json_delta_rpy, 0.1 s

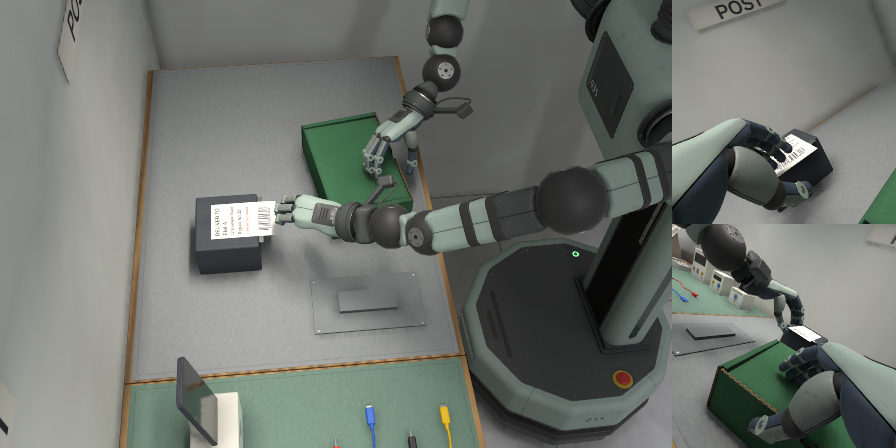R 496 14 877, 10 52 -85, 92 27 28, 59, tips 12 3 104, 18 75 105, 4 75 105, -10 78 102. L 680 110 898, 33 -51 -79, -88 13 -45, 36, tips 13 -15 105, 18 -64 105, 3 -63 105, -10 -62 103. Base. Camera 717 939 1935, -8 -61 -79, -99 12 1

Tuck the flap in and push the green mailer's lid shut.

{"right": {"position": {"x": 0.3, "y": 0.1, "z": 4.5}, "grip": 0.81, "thumb": {"thumb_x": 0.0, "thumb_y": -3.4, "thumb_z": -0.1}, "index": {"index_x": 0.0, "index_y": 2.9, "index_z": 0.0}, "middle": {"middle_x": 0.2, "middle_y": 3.5, "middle_z": 0.0}, "ring": {"ring_x": -0.4, "ring_y": 3.1, "ring_z": -0.5}}, "left": {"position": {"x": 7.8, "y": -3.2, "z": -3.2}, "rotation": {"roll": 0.0, "pitch": -2.7, "yaw": 2.3}, "grip": 0.42, "thumb": {"thumb_x": 0.0, "thumb_y": 1.3, "thumb_z": 0.4}, "index": {"index_x": 0.5, "index_y": -1.9, "index_z": 0.0}}}
